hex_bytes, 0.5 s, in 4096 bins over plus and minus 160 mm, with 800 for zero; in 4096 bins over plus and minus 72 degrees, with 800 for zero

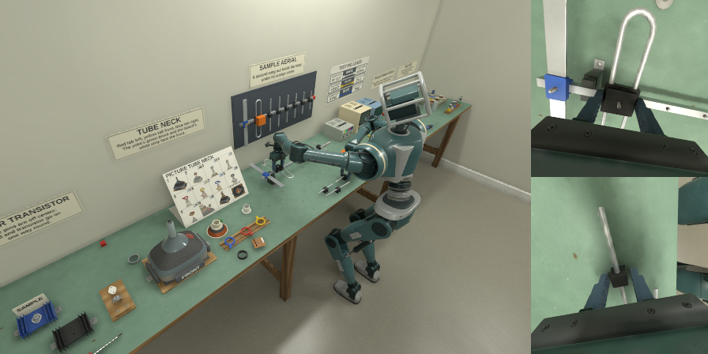R 518 1086 1462, 0 100 0, 67 0 -74, 38. L 88 1020 1455, -1 100 1, 75 0 66, 55. Base. Camera 1113, 1 60 80, 100 -1 0

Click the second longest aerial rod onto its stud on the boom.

800800800800800800DA58008008008008007F15C4800800800
